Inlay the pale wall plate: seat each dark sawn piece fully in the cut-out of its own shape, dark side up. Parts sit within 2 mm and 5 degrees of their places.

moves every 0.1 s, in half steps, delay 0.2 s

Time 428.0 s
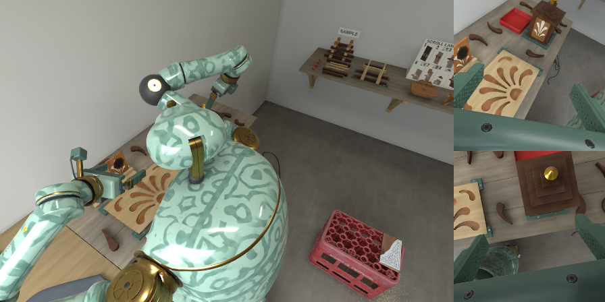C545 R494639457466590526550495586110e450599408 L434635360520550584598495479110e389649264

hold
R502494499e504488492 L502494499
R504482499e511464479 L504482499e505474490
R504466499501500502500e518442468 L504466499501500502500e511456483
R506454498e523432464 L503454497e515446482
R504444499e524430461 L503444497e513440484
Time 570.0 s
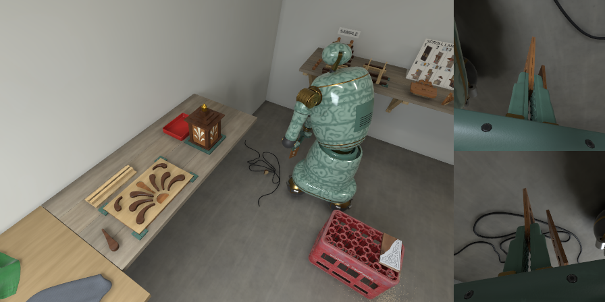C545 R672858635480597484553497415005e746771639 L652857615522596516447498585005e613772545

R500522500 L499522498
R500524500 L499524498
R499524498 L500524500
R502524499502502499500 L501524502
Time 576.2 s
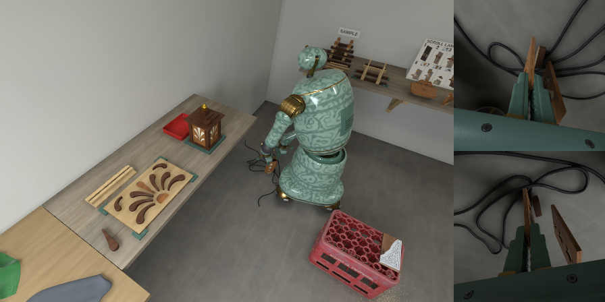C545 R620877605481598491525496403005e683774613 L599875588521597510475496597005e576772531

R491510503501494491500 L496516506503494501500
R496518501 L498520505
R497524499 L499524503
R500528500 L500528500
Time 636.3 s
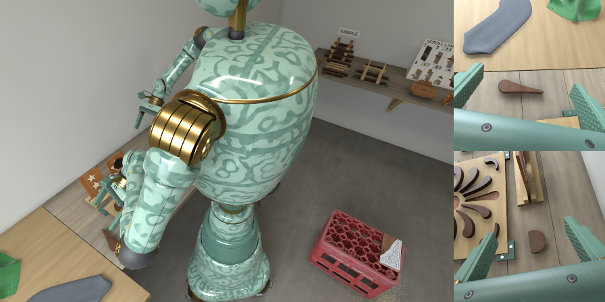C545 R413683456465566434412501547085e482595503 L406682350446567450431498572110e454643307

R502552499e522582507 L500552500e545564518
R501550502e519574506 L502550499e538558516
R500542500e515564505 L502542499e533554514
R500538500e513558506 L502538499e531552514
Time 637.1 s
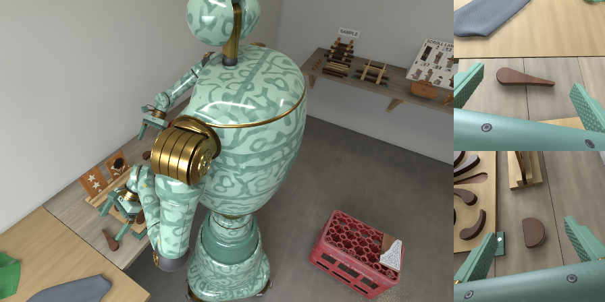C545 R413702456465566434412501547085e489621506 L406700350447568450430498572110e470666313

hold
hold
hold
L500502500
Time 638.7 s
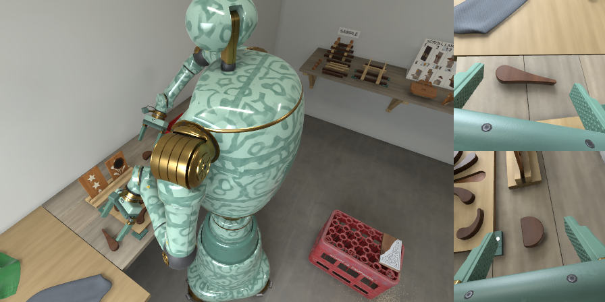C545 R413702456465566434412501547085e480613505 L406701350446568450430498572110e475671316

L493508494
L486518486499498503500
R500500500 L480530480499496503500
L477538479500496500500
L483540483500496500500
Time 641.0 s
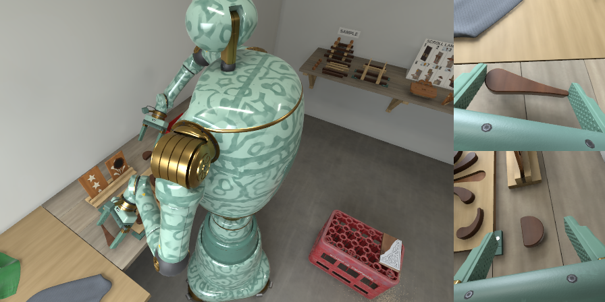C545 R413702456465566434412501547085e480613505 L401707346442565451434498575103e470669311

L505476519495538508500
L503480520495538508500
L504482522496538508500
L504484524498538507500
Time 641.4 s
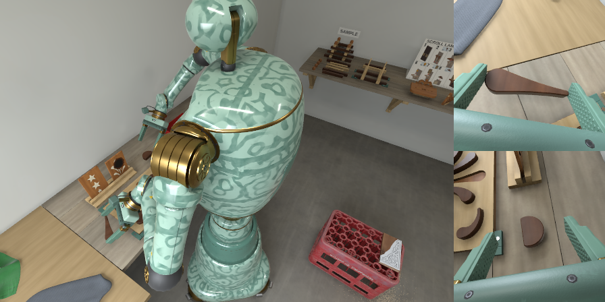C545 R413702456465566434412501547085e480613505 L402701350427559466456498590103e467665301

L504486524498538507500
L505488526499540509500
L505490526499540509500
L507492525500538506500
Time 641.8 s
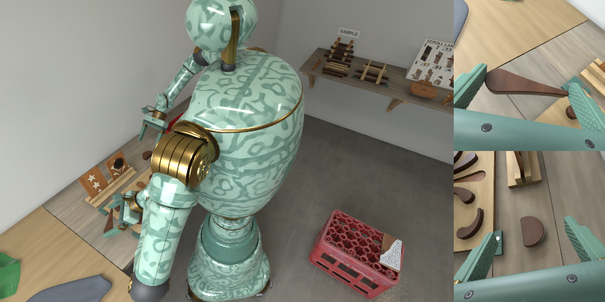C545 R413702456465566434412501547085e480613505 L403697355417554486483499599103e462659292

L507490525500538506500
L508492527500538506500
L508492529502540506500
L507492530502540506500
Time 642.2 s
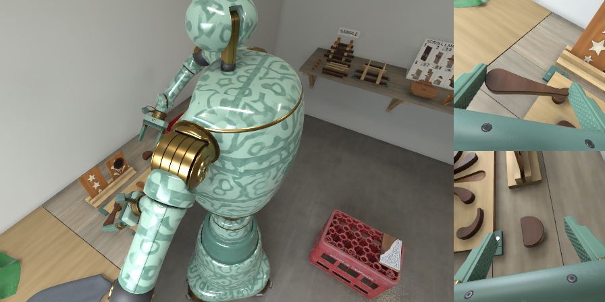C545 R413702456465566434412501547085e480613505 L404695361413549510511499599103e455651285

L508494529501538504500
L508494529501538504500
L510494528501540504500
L510496528501540504500
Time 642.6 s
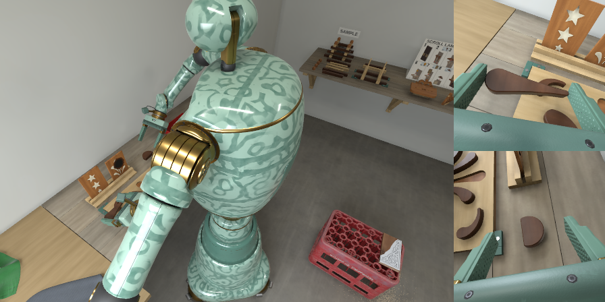C545 R413702456465566434412501547085e480613505 L406694367418546535538499592103e450644280

L511496530503540501500
L511496530503540501500e474466493
L511496530503540501500
L511496530503538501500
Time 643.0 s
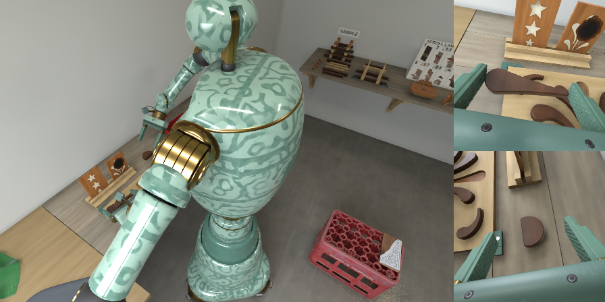C545 R413702456465566434412501547085e480613505 L408693373431543558563499577103e445637277

L511498530500540500500
L511498530500540500500
L513498529500540500500
L513498529499538498500
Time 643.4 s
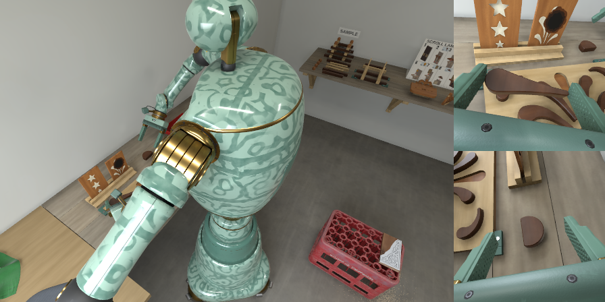C545 R413702456465566434412501547085e480613505 L411693380449542575583500556103e441631276

L513498529497538499500
L514500531497540499500
L514500531497540499500
L515504529495540498500
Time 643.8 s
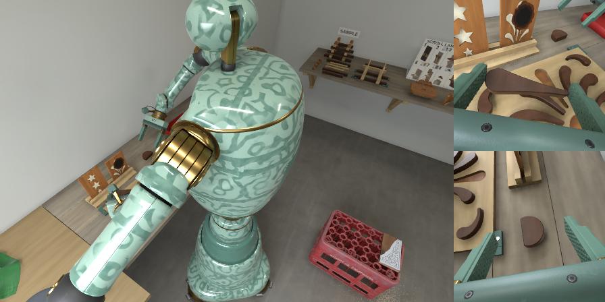C545 R413702456465566434412501547085e480613505 L414693386473543586595500530103e437629278

L514504527495538498500
L515504529494538500500
L513506529492538501500
L511508530489538500500
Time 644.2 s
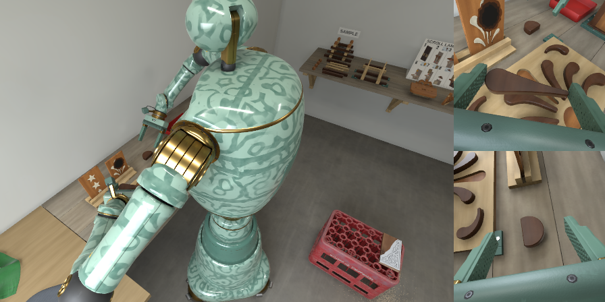C545 R413702456465566434412501547085e480613505 L416694392498546589600500502103e439635281

L513510529489538500500
L512512527488538502500
L514518527485536505500
L514524527483534506500
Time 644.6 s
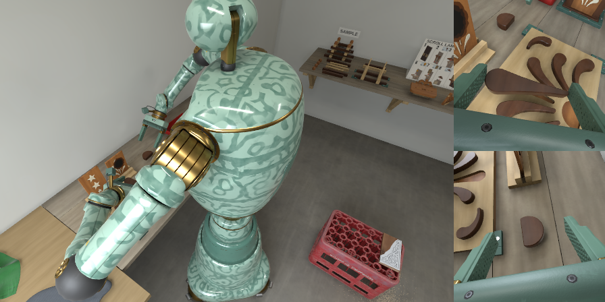C545 R413702456465566434412501547085e480613505 L419696398522552582597500474103e432637289

L513530523483530506500
L513536519484524508500
L512538510488516507500
L511532502493508505500
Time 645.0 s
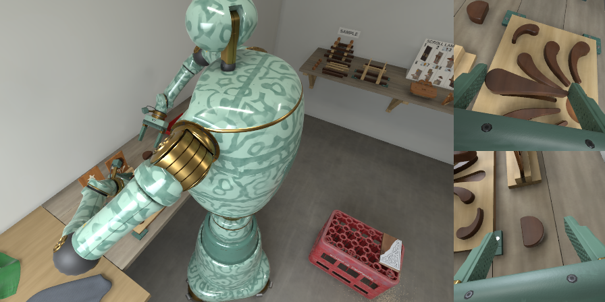C545 R413702456465566434412501547085e480613505 L421701403537562569588500452103e424638301

L508518497
hold
hold
hold
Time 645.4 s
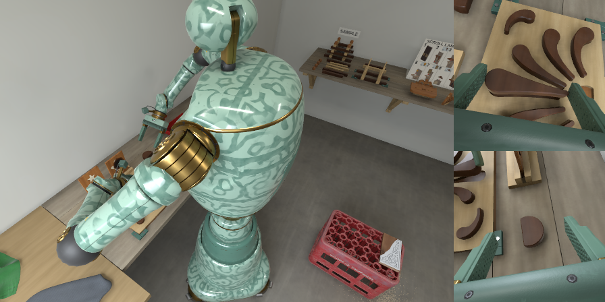C545 R413702456465566434412501547085e480613505 L423707404539566564585501447103e423639306

R497508492500500500472 L500502500501500497500
R492518484 L500506500
R487530477 L500510500502502499500
R487536475 L500512500502500499500
R491538480 L501516502
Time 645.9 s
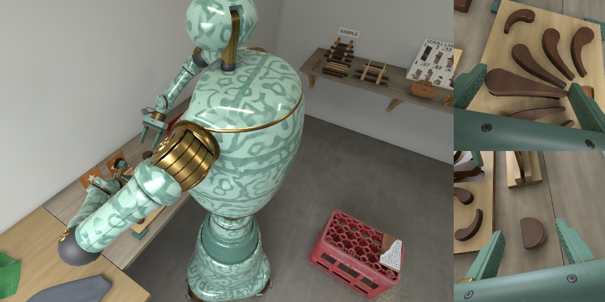C545 R412704454465566434412501547057e479614504 L423708404540566564585500447103e423640307

R493534488 L501516502
R498526494 L501514502
R499518498 L500512500
R500508500 L502508499
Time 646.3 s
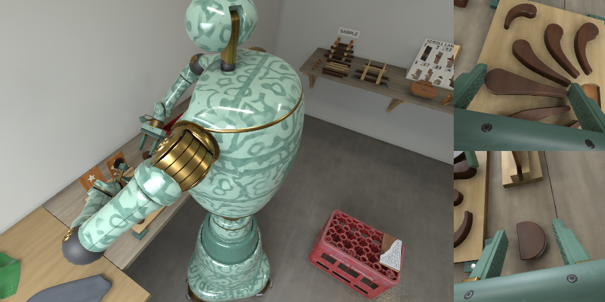C545 R410712450466566434412501547057e476622498 L423711404540565565585500447103e424642308

hold
R500500500
R501500502500500500468
hold
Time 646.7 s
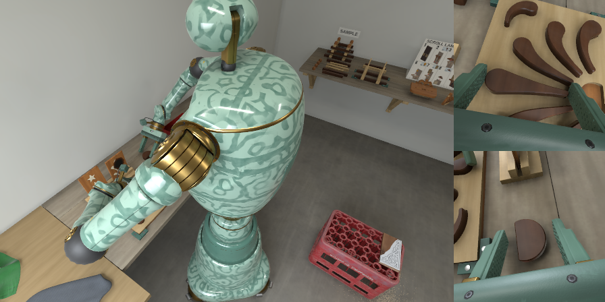C545 R410714450465566434412501547057e476624497 L423712405540565565585500447103e424643309

R500500500
hold
hold
hold
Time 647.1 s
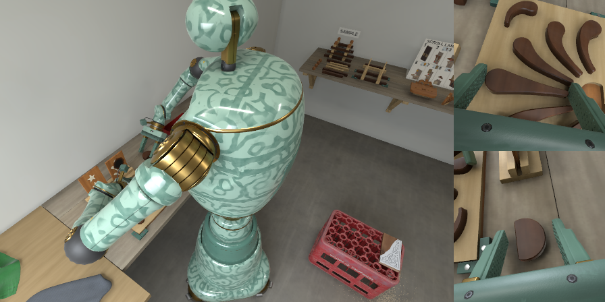C545 R410715450465566434412501547056e476624497 L423712405540565565585500447103e425643308

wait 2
L502504499498500501510
L502502499498500501505
L502500499
L500496500
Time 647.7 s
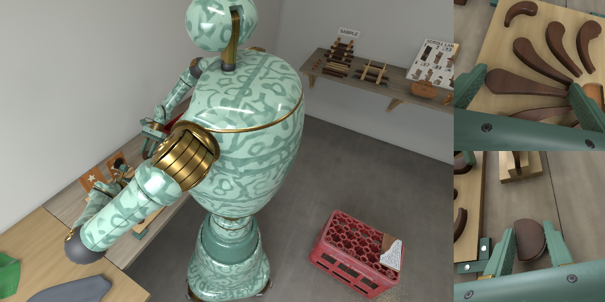C545 R410715450465566434412501547036e476624497 L423712405540565565585500447110e424643308

L500488500
L501480497
L504472494500498500500
L509466490502496499500
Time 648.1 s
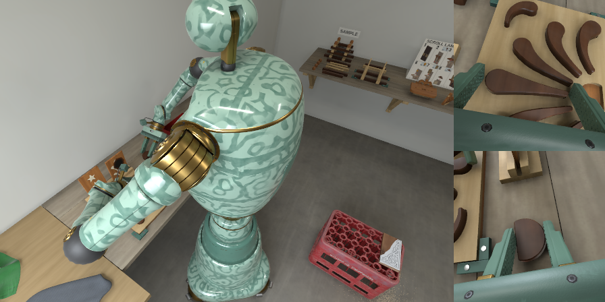C545 R410715450465566434412501547036e476624497 L423711405540565564585500447108e424642308

L513460483502488499500
R500496500 L514454476504478499482
R501484497 L508456469504470499500
R502470495 L499460468504464499500
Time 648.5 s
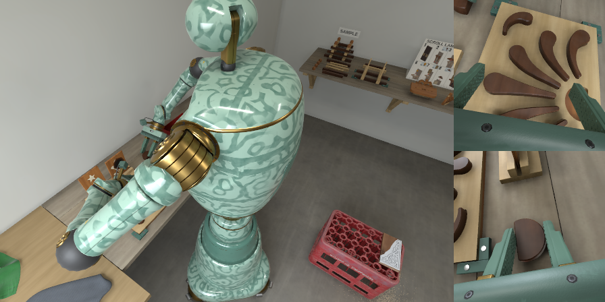C545 R410715450465566434412501547036e476624497 L425704402537565566587500451108e424638302

R508456480501502502500 L491464469506464498500
R513448461501504502500 L485466471506464498500
R523456436501506502500 L479468472506464498500
R534470417503508503500 L473468472506462498500
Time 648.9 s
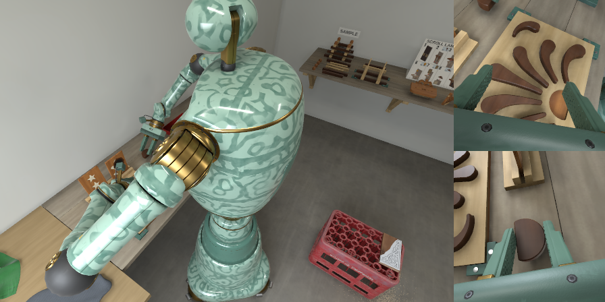C545 R411709448464566434412500548036e477619500 L424696396520562575597500474090e429633289

R539484409504508505500 L466470472506464498500
R543490408501506504500 L462470471504464501500
R545496409501504502500 L459476470504468501500
R548498410500504500500e485524478 L461484469504472501500
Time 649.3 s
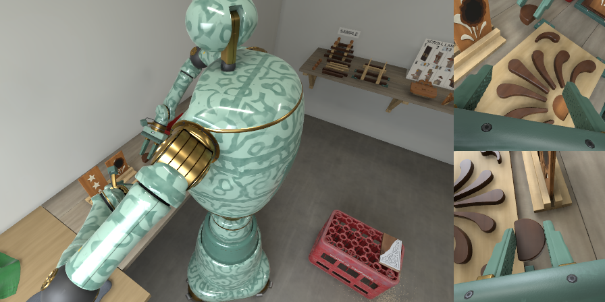C545 R417702432460567438415497552036e476614502 L419689390500559581600500500090e434629280

R549500407e486532473 L469496473504480501500
R550500409497500499500 L480502480502486499500
R551502411497498497500 L487504488
R551508413497496497500
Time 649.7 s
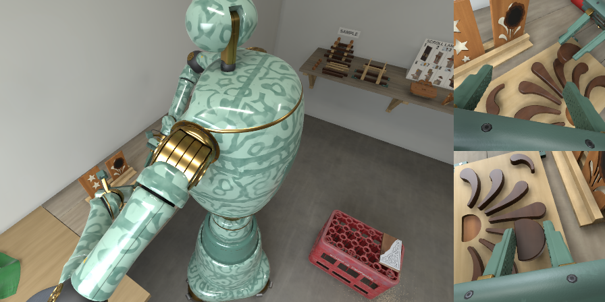C545 R427702413458567439416497555036e473618497 L411686384484557581598499520090e440628275

R546514421497496497500 L500500500
R539518437497496497500
R527520458
R514520476499498498500
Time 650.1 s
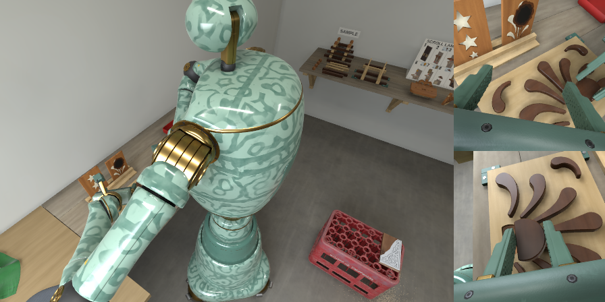C545 R437703395460567437415500553036e470626489 L409686382481557580597499523090e441628274

R507512489
R503504497
hold
hold
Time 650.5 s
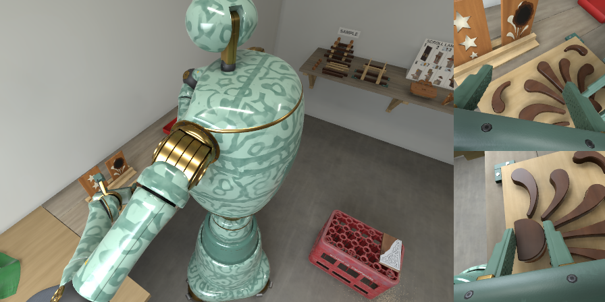C545 R441707389462567436414502552036e469631484 L409686382481557580597499523090e441628274

R499506503
R499512503
R499514503498502501500
R501512502
R502514499
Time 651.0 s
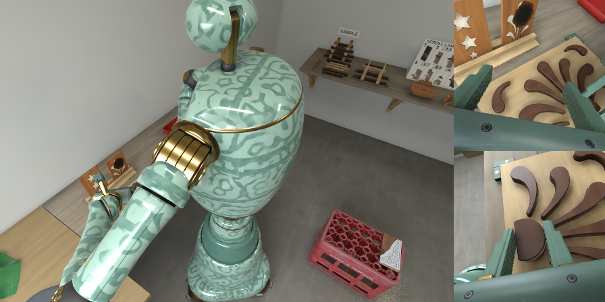C545 R441709389462567436414502552036e470632484 L409686382481557580597499523090e441628274

R499516498
R499516498
R500512500
R502508499
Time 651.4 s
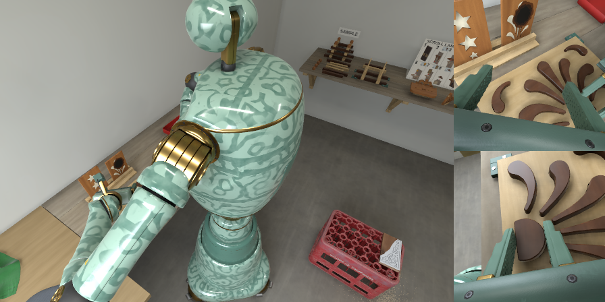C545 R441712389462566436415502552036e471635484 L409686382481557580597499523090e441628274

hold
hold
R501504502502500499510
R501502502502500499508
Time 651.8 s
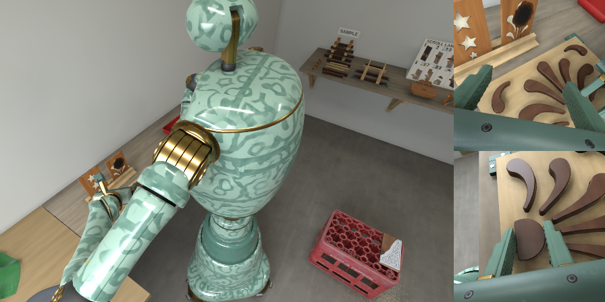C545 R441713389461566436415501552036e472636483 L409686382481557580597499523090e441628274

R500500500
R502494499
R502486499
R501480502
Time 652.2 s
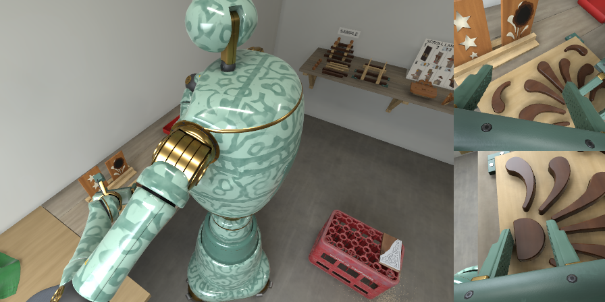C545 R440713389462567436415501552043e472636483 L409686382481557580597499523090e441628274

R501472502
R503464501498500501500
R510450505496500501500
R519434510495500504540
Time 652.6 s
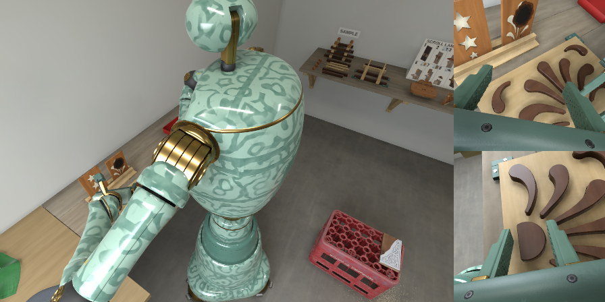C545 R441708389462567436415501552043e470633484 L409686382481557580597499523090e441628274

R530422517491500505540
R535416519489500506526
R534420517491500505500
R528430513493500505500
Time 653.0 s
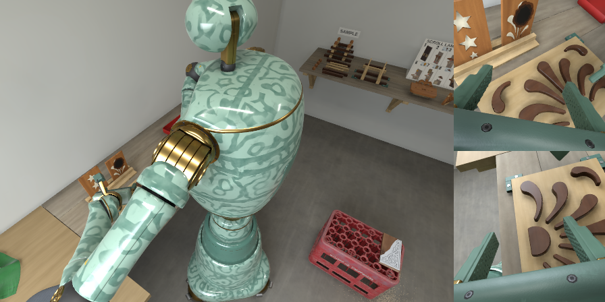C545 R445694392460562433415501552090e472627491 L409686382481557580597499523090e441628274

R519450510494500502500
R514466508494500502500
R506482504
hold
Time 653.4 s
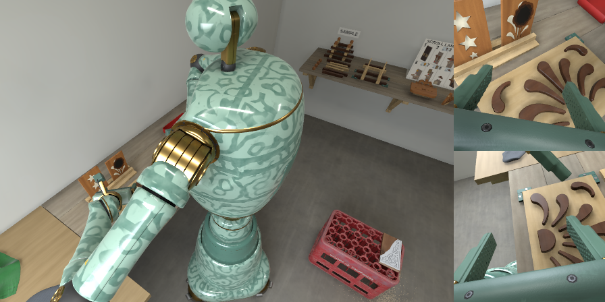C545 R450681395458558430415501553090e476621499 L409686382481557580597499523090e441628274

hold
hold
hold
hold
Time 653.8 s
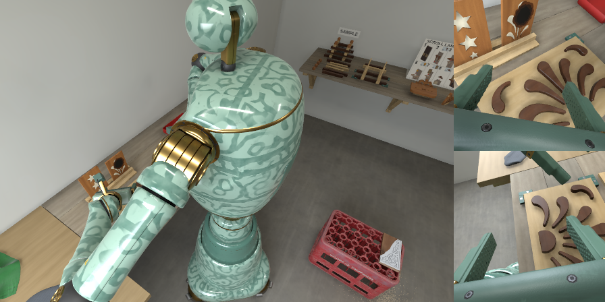C545 R451679395457557430415501553090e477620500 L409686382481557580597499523090e441628274

hold
hold
hold
hold
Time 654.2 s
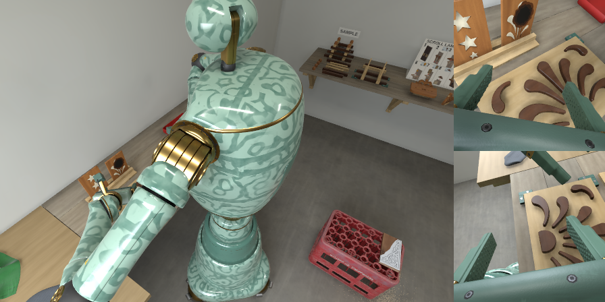C545 R451679395457557430415501553090e477620500 L409686382481557580597499523090e441628274

hold
hold
hold
hold
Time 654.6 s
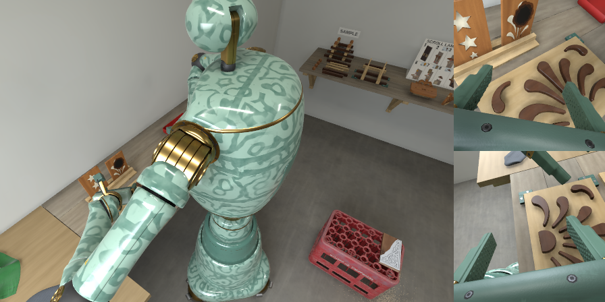C545 R451680395457557430415501553090e477621500 L409686382481557580597499523090e441628274

done
